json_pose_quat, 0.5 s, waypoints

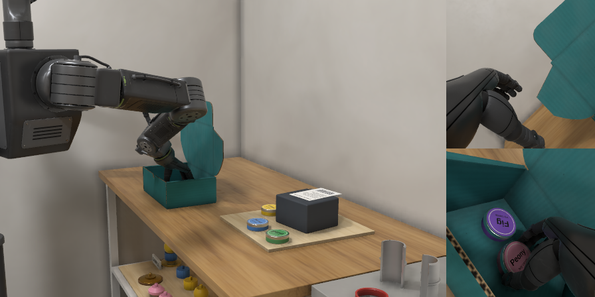R 550 51 22, 0 0 -100, 100 -3 0, 49, tips 13 10 105, 17 71 105, 3 72 105, -12 64 102, -23 67 92. L 639 230 221, 47 -31 -83, -69 46 -56, 72, tips 13 3 105, 18 -82 105, 3 -82 105, -10 -82 102, -23 -81 89. Base. Camera -516 -1253 464, 69 70 -18, 72 -70 -1
{"right": {"position": [0.550, 0.051, 0.022], "rotation": [0.000, 0.719, 0.695, -0.001], "gripper": 0.049, "thumb": [0.013, 0.010, 0.105], "index": [0.017, 0.071, 0.105], "middle": [0.003, 0.072, 0.105], "ring": [-0.012, 0.064, 0.102], "little": [-0.023, 0.067, 0.092]}, "left": {"position": [0.639, 0.230, 0.221], "rotation": [0.137, -0.452, 0.842, -0.259], "gripper": 0.072, "thumb": [0.013, 0.003, 0.105], "index": [0.018, -0.082, 0.105], "middle": [0.003, -0.082, 0.105], "ring": [-0.010, -0.082, 0.102], "little": [-0.023, -0.081, 0.089]}, "base": [0.000, 0.000, 0.000]}

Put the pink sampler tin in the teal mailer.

{"right": {"position": [0.550, 0.051, 0.069], "rotation": [0.000, 0.719, 0.695, 0.000], "gripper": 0.058, "thumb": [0.013, 0.003, 0.104], "index": [0.017, 0.078, 0.105], "middle": [0.003, 0.079, 0.105], "ring": [-0.012, 0.073, 0.102], "little": [-0.023, 0.074, 0.091]}, "left": {"little": [-0.024, -0.083, 0.089]}}
